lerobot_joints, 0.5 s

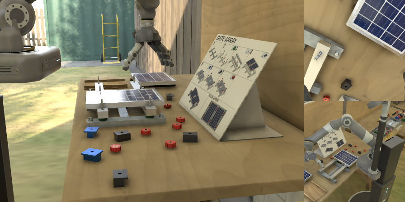R joints -40 44 16 85 -31 63 6, 452 482 110, -1 -1 -100, 79 61 -1, 152, tips 0 -114 161, 30 112 164, 0 112 164, -30 112 164. Torso joints 803. Base. Camera 498 -1068 348, -2 97 -25, 100 2 -1
{"j1.pos": -39.7, "j2.pos": 43.6, "j3.pos": 16.4, "j4.pos": 85.4, "j5.pos": -31.1, "j6.pos": 63.0, "j7.pos": 5.6, "grip.pos": 100, "thumb_x.pos": 0.0, "thumb_y.pos": -113.8, "thumb_z.pos": 161.3, "index_x.pos": 30.3, "index_y.pos": 112.1, "index_z.pos": 163.9, "middle_x.pos": 0.0, "middle_y.pos": 112.0, "middle_z.pos": 163.9, "ring_x.pos": -30.3, "ring_y.pos": 112.0, "ring_z.pos": 163.9, "t1.pos": 802.9, "forward.pos": 0.0, "left.pos": 0.0, "turn_left.pos": 0.0}

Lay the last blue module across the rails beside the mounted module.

{"j1.pos": -51.6, "j2.pos": 60.3, "j3.pos": 10.4, "j4.pos": 54.4, "j5.pos": -31.8, "j6.pos": 78.1, "j7.pos": 21.4, "grip.pos": 100, "thumb_x.pos": 0.0, "thumb_y.pos": -113.9, "thumb_z.pos": 161.5, "index_x.pos": 30.3, "index_y.pos": 112.4, "index_z.pos": 163.7, "middle_x.pos": 0.0, "middle_y.pos": 112.4, "middle_z.pos": 163.7, "ring_x.pos": -30.3, "ring_y.pos": 112.3, "ring_z.pos": 163.7, "t1.pos": 802.9, "forward.pos": 0.1, "left.pos": 0.0, "turn_left.pos": 0.0}
